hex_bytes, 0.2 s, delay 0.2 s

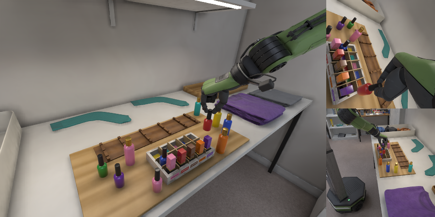R 168 230 457, 7 96 27, -95 -2 31, 2, tips 15 33 124, 16 57 125, 7 44 64, -10 41 57. Base. Camera 418, 2 45 89, 100 -3 0

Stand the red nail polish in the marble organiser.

80A8037F1800800800FFF800800800800800800800800800800800800800800800
